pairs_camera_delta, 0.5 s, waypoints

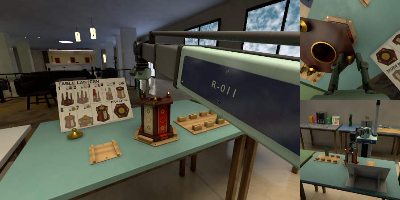R -35 -28 724, 2 97 26, -92 -8 37, 33. Camera 365, -2 -97 -26

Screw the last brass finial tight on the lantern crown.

position x=+0 y=+0 z=+0 rotation rx=+1.0 ry=+50.3 rz=+13.6 grip=-15
